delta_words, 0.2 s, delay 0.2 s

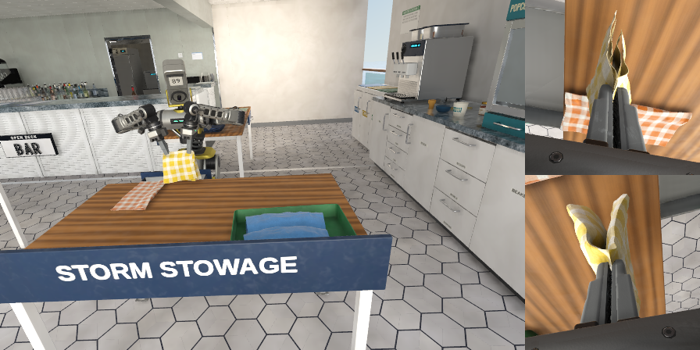R -498 383 1317, 26 97 -1, 3 0 100, 2. L -384 383 1315, -21 98 0, -4 -1 -100, 3. Base. Camera 1377, -2 38 93, 100 6 0

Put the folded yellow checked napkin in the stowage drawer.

R left 21 up 2 away 61 tipleft 1 close 1 L left 19 up 3 away 60 tipaway 0 close 2
